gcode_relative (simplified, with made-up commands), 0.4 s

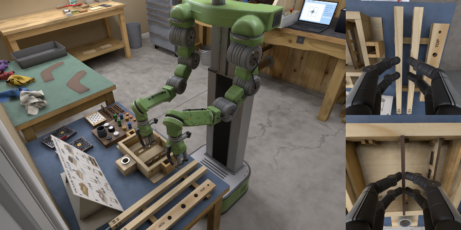R 461 -108 736, 0 4 -100, 0 100 4, 0, tips 18 -7 146, 18 8 146, -18 8 146, -18 -8 146. L 479 167 819, 0 0 -100, 1 100 0, 12, tips 18 14 147, 18 -14 146, -18 -14 146, -18 14 146. Base. Camera 959 762 1663, -50 -63 -60, -75 66 -6

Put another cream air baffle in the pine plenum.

T1 G91 G1 X-0.1 Y2.5 Z-2.5 A-2.1 B0.2 C-0.1 S0.0
T2 G91 G1 X0.1 Y0.4 Z-0.3 A0.0 B0.0 C0.0 S12.8
